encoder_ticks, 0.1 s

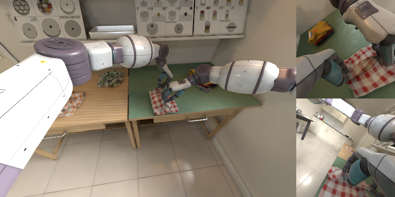R joints -59 115 72 103 150 -47 -86, 647 -199 859, -1 38 -92, 2 92 38, 0, tips 22 51 151, 30 70 153, 6 70 153. L joints 124 2 -103 62 105 -67 -29, 798 -191 856, -3 38 -92, -7 92 38, 0, tips 22 -49 153, 30 -69 154, 6 -68 154. Torso joints 369. Base. Head -9 46. Camera 236 -12 1320, 69 -10 -72, -15 -99 0
1376,3361,2871,3221,3755,1512,1075,0,22,51,151,30,70,153,6,70,153,3455,2065,879,2749,3240,1289,1722,0,22,-49,153,30,-69,154,6,-68,154,369,0,0,2048,1950,2569

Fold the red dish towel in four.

1365,3357,2854,3203,3796,1507,1016,0,23,59,148,30,62,151,6,67,152,3444,2033,866,2713,3232,1282,1715,0,23,-63,147,29,-58,150,6,-64,152,372,0,0,2048,1949,2569
